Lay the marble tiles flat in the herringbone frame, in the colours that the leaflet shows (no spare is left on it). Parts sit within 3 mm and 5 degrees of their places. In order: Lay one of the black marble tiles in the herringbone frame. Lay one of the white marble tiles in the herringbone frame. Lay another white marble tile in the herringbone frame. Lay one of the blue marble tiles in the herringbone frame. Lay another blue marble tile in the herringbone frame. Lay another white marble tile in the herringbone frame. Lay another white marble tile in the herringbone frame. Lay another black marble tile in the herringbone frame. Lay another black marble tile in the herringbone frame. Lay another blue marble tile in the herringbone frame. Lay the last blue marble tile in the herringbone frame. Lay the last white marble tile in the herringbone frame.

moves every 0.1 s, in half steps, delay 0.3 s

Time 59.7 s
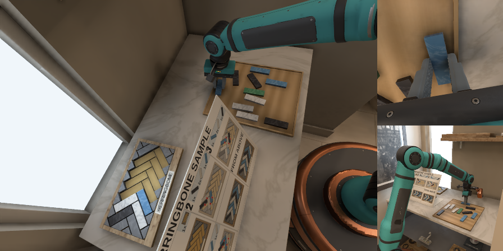C561 R509659382500600500403500523024

R441456422500516500500
R427460406500520500500
R419466397500522500500
R416472391498524501500
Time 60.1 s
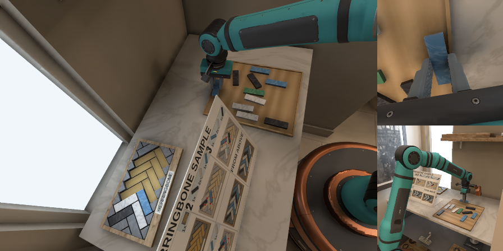C561 R504653375500600500404500529024

R415476388498526501500
R414480388498526501500
R413482388500526500500
R414486388500524500500
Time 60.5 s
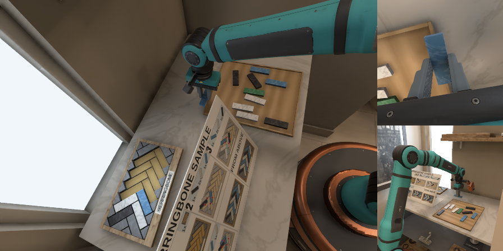C561 R490648358500600500409500541024

R413488388500524500500
R415492388498524501500
R413492387498526501500
R413492387498526501500
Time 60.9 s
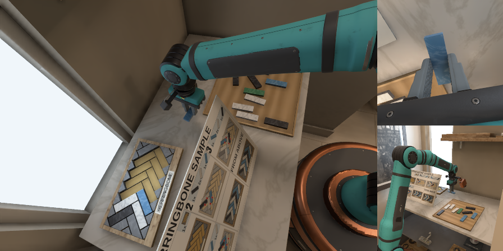C561 R476646341501600501415500553024

R414494387498526501500
R413498388498524501500
R413498388498524501500
R412502388499524501500
